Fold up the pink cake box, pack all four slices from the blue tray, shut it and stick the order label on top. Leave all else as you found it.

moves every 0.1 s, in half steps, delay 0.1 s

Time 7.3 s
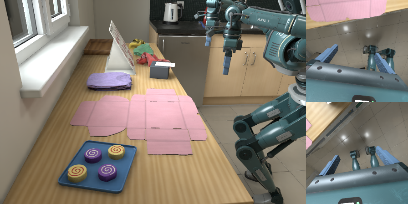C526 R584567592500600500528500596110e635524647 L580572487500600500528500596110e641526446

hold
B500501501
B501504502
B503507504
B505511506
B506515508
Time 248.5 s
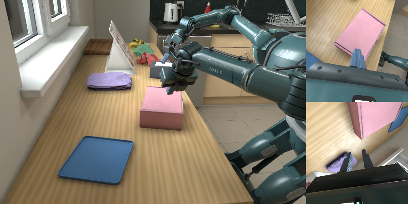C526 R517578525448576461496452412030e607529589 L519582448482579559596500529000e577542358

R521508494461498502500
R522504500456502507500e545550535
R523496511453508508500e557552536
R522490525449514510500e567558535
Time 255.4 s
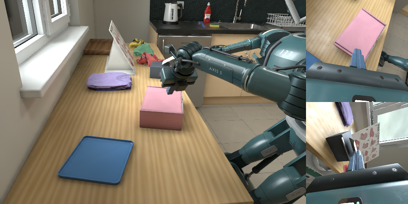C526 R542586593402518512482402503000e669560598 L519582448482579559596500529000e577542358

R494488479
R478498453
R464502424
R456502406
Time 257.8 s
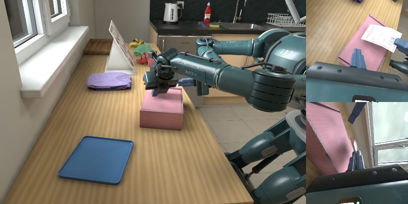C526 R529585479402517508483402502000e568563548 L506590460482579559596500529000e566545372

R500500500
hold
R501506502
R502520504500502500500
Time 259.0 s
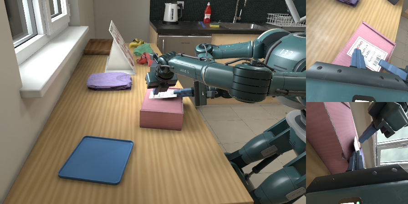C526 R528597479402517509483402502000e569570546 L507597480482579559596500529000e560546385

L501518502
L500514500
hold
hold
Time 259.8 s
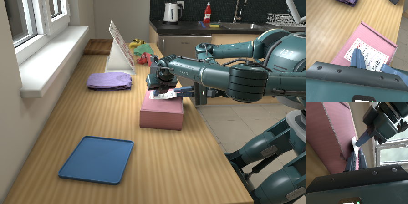C526 R528595479402517509483402502014e569569547 L508599482482578559596501529000e559547387

R529494499e496494493
R544494502
R530490527
R507486557
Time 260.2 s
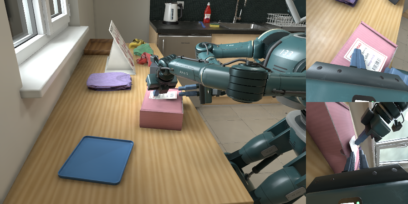C526 R534594480402517509483402502014e569568546 L508599482482578559596501529000e559547387

R488484578
R480484584e537466591 L502510499
R478484585e546466591 L508500498
R477484583e554468589 L519488497
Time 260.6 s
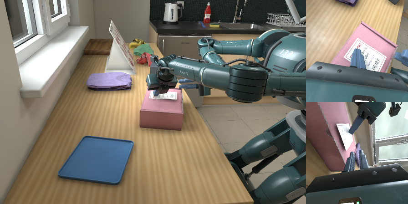C526 R532590497402517509483402502014e577562567 L508599482482578559596501529000e559547386

R480486575e555474577 L541488497
R486488561e549480560 L554496495
R493494535 L538514494
L513518500
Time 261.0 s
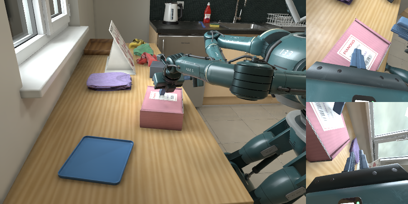C526 R529588511402517509483402502014e586558578 L516598481482579559596500529000e561544383

L502516499
L502508499
L508496498
L519486497
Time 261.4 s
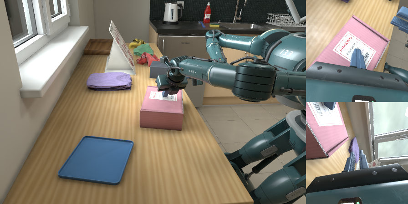C526 R529587512402517509483402502014e587558579 L517600481482579559596501529000e561544382

L541486497
L556498496e512480480
L538512496e507492487
R500500500 L513522498e501502497
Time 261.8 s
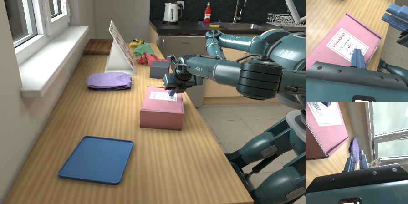C526 R529587512402517509483402502014e587558579 L525598480482579559596500529000e563541379

L500518500
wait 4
R498500501
hold
hold
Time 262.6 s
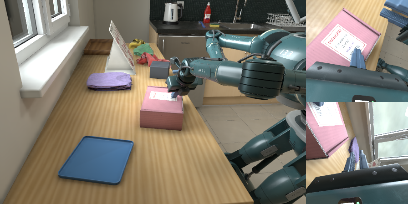C526 R529587512402517509483402502014e587558579 L527600480482578559596501529000e563542378

hold
R497496517500500500540 L500492500499500498540
R497488538500500500540 L501476497499500498540
R499478568500500500540 L504468487500500500540
R499470590500500500532 L510476468500502500540
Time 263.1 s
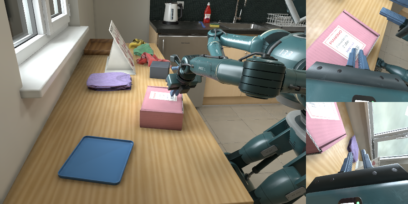C526 R528585518402517509483402502032e591557583 L527597479482579559596500529014e564541378

R499466604e620478571 L517474442500502500540
R498466606e628486562 L524466420500500500532
R500466606e626496545 L530460409e560492420
R499468599 L532460405e569496420
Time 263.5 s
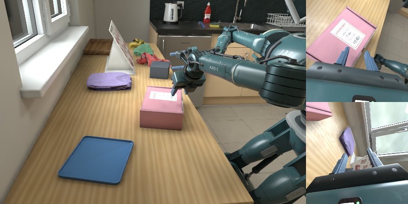C526 R528578540402517509483402502060e615553598 L531590465482579559596500529050e571540367

R499476577 L531460401
R499484547 L531460401
R498492523 L530460404498500501500
R500498509 L529462411
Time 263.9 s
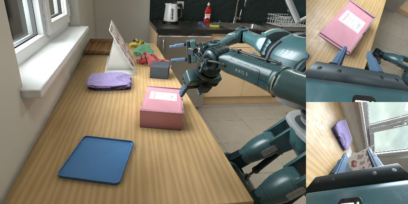C526 R527573554402517509483401502060e634554602 L538581444482578559596500529060e587541350

L522472433
L514482457
L505492479
hold
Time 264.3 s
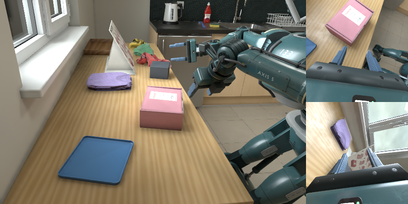C526 R527573555402517509483401502060e635554602 L543576431482579559596500529060e600545341

L500500500
hold
hold
hold
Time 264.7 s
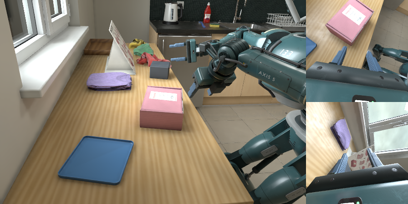C526 R527573555402517509483401502060e635554602 L543576431482579559596500529060e600545341

hold
hold
hold
hold
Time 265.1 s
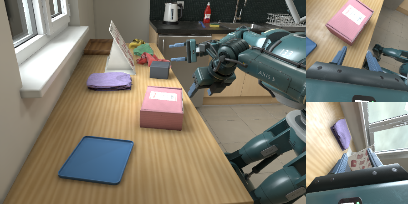C526 R527573555402517509483401502060e635554602 L543576431482579559596500529060e600545341

done
